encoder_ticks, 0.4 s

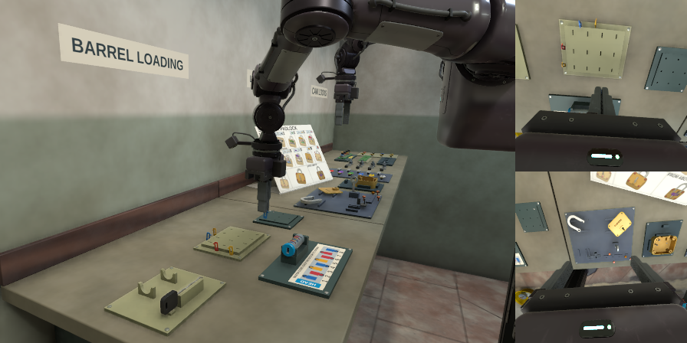R joints -18 131 24 117 -70 34 139, 417 -316 286, 0 0 -100, 0 -100 0, 110. L joints 98 38 -111 99 -72 3 149, 489 171 98, 2 0 -100, -2 -100 0, 1. Torso joints 786. Base. Camera 185 856 325, 42 -89 -19, -90 -43 3
1843,3543,2325,3382,1249,2440,3630,110,3163,2478,785,3169,1225,2076,3746,1,786,0,0,2048

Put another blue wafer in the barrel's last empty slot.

1842,3545,2326,3380,1249,2441,3629,110,3158,2602,794,3371,1200,2022,3817,0,786,0,0,2048
